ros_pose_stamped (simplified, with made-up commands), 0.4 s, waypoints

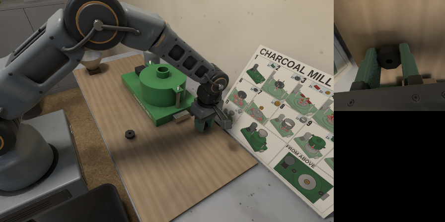R 591 -83 35, 1 0 -100, -100 -7 0, 31. Base. Camera 243 -420 521, 37 64 -67, 87 -50 1
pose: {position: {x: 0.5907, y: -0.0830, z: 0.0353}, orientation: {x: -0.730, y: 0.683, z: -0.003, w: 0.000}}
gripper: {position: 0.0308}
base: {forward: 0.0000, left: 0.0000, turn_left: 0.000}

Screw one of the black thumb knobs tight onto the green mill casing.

pose: {position: {x: 0.5721, y: -0.0439, z: 0.1281}, orientation: {x: -0.866, y: 0.500, z: -0.001, w: 0.000}}
gripper: {position: 0.0000}
base: {forward: 0.0001, left: 0.0000, turn_left: 0.000}
